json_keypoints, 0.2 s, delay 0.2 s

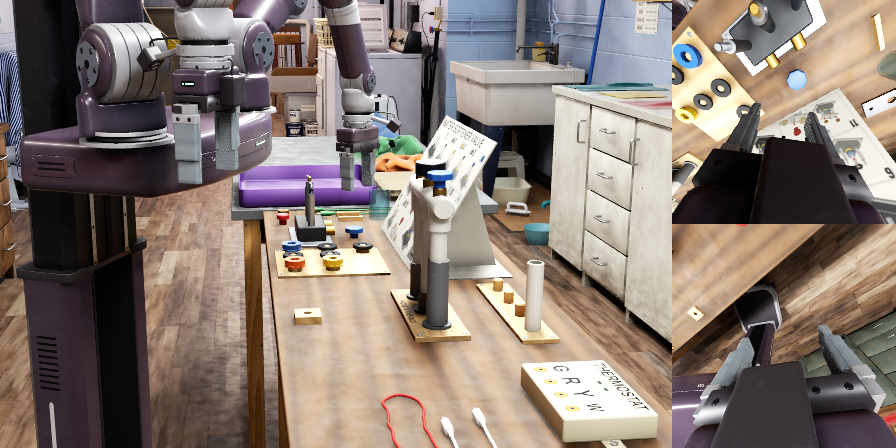R 233 -281 322, 0 0 -100, 0 -100 0, 94. L 149 607 133, 0 0 -100, 33 94 0, 64. Base. Camera 759 -1335 527, -31 92 -23, 95 32 0
{"right": {"points": [232.7, -281.3, 441.7, 232.5, -224.4, 321.7, 232.5, -338.4, 321.7]}, "left": {"points": [148.4, 607.2, 253.2, 162.8, 646.5, 133.2, 135.1, 567.4, 133.3]}, "base": [0.0, 0.0, 0.000]}

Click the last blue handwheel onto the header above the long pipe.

{"right": {"points": [233.2, -281.7, 441.5, 232.9, -224.7, 321.5, 232.9, -338.7, 321.6]}, "left": {"points": [133.5, 633.0, 220.8, 134.4, 675.6, 101.1, 132.6, 591.8, 100.6]}, "base": [-0.2, -0.1, 0.000]}
